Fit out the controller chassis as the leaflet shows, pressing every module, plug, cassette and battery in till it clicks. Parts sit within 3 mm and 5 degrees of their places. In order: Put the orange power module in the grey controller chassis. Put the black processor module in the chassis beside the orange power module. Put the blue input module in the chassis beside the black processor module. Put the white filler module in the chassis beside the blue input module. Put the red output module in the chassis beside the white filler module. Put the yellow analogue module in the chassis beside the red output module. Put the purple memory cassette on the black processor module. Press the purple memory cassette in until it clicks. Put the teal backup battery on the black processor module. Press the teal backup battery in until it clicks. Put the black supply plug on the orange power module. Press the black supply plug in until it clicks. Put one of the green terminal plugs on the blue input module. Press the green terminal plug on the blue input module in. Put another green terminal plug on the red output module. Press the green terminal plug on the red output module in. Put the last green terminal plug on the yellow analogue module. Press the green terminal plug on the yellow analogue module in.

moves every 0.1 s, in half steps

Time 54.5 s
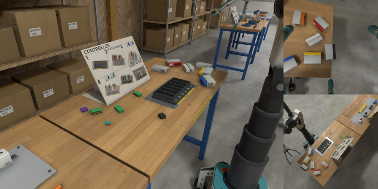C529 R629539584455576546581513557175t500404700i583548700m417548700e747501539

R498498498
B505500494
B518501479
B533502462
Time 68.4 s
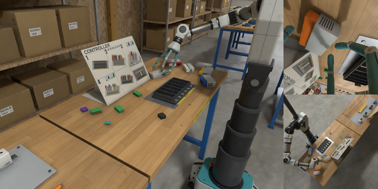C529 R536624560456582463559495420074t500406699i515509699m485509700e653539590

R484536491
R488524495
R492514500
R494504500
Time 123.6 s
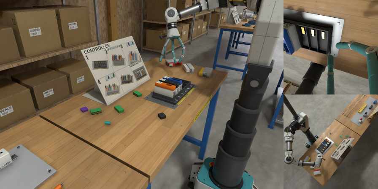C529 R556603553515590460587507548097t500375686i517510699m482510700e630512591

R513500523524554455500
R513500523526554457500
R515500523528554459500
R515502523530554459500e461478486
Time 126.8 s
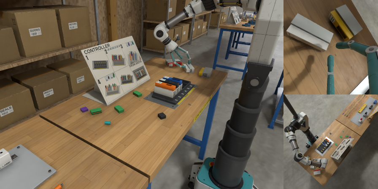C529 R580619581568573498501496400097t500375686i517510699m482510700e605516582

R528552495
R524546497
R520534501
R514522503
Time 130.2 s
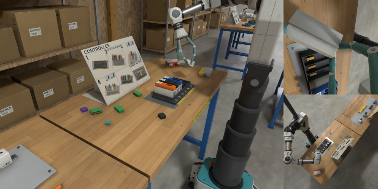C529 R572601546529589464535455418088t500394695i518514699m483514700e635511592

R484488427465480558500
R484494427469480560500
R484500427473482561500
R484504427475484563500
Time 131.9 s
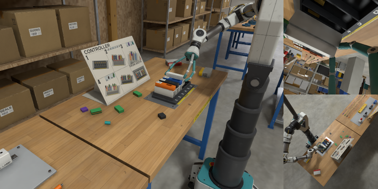C529 R559612508462565435585496447088t500394695i518514699m483514699e662534591

hold
R502500496
R504502494502502502500
R504504494
R504508494
R500510496500500500500
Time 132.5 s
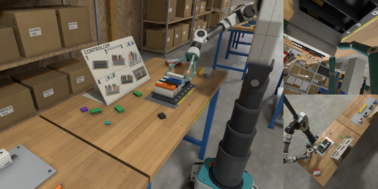C529 R559613508461565435584497446088t500394695i518514699m483514699e663534591

R500512496
R498510496
R500510496
R500510496
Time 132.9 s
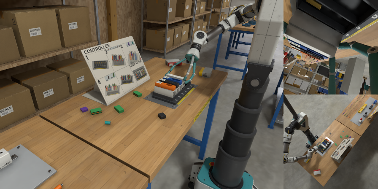C529 R559616508461565435584497446088t500394695i518514699m483514699e662536591

R500512496
R502512498
R500512498
R500512498
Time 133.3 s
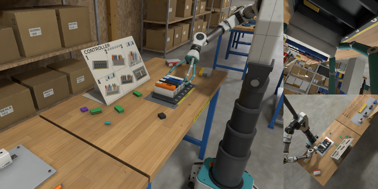C529 R559618508461565435584497446088t500394695i518514699m483514699e662537591

R500514498
R500516498
R500516498
R500516498
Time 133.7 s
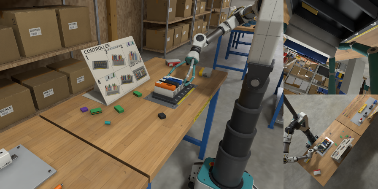C529 R559619508460565435584498446088t500394695i517514699m483514699e662538590

R500520498
R498522498
R498524498
R498524498
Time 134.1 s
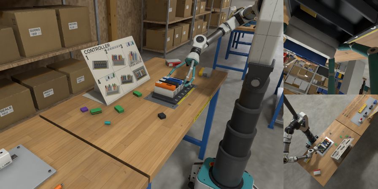C529 R559621508460565435585499447088t500394695i515514698m481514699e662539590

R500524498
R498498498500500498500
R498496498
hold
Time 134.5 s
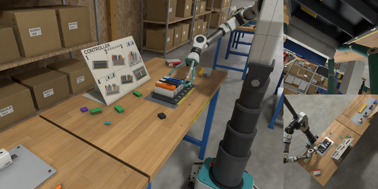C529 R559621508460565435585500447088t500394695i514514698m480513699e662539590

R500500496498502496500
R500500496
hold
R500500496500502496500
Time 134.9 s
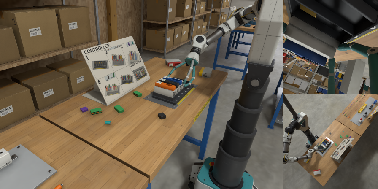C529 R559621508460565435585498447088t500394695i515514698m481513699e662539590

R504496494
R506494492
R511494491
R512494491
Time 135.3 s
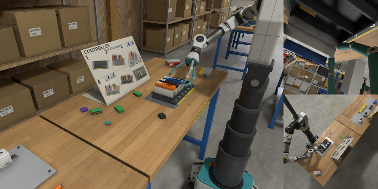C529 R560621508461565435584497446087t500392694i516512699m482512699e662538590

R512494491
hold
hold
Rt500517507i500499501m500499501
Rt500479489i500499502m499498501
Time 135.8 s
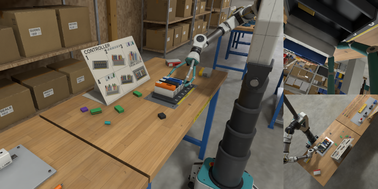C529 R560620507461565435584497446088t500390693i517511699m483511699e662538590

Rt500475485i500498502
Rt500475484i499496501m500496500
Rt500487490i500499500m501500500
Rt500503502i500501499
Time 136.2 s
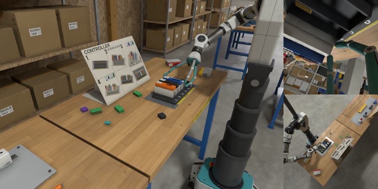C529 R562620507461565435584497446104t500363677i517508701m482508700e663538590

Rt500509508m500502500
Rt500511508
Rt500506505
Rt500503502
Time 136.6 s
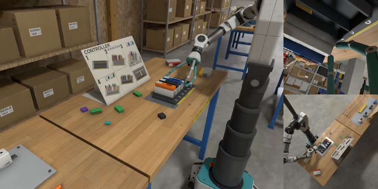C529 R561620507461565435584497446098t500374685i517510700m482510700e663538590

hold
hold
R508482502t500501500
R515464513
R520446537
